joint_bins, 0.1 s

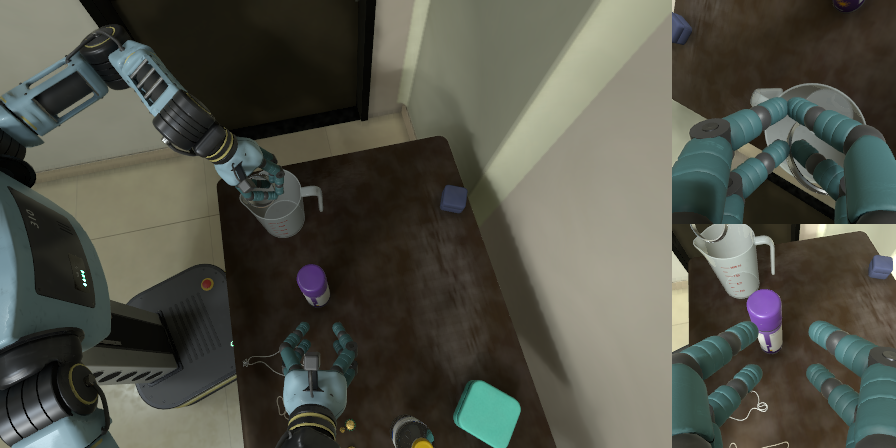R joints -2 72 31 108 -65 86 -130, 439 -340 288, 39 66 -64, 87 -50 1, 35, tips 19 -26 131, 19 25 131, -19 26 131, -19 -25 131. L joints 87 21 -72 102 -108 88 -101, 491 -33 233, 36 -26 -89, -93 -6 -36, 0, tips 19 9 131, 19 -4 131, -19 -3 131, -19 13 131. Torso joints 621. Camera 455 -403 922, 14 32 -94, 88 -48 -3

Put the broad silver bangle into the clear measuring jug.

128 128 128 128 128 128 128 79 128 128 128 128 128 128 128 128 128 128 128 128 128 129 128 127 128 127 126 0 128 128 128 128 128 128 128 128 128 128 128 128 128
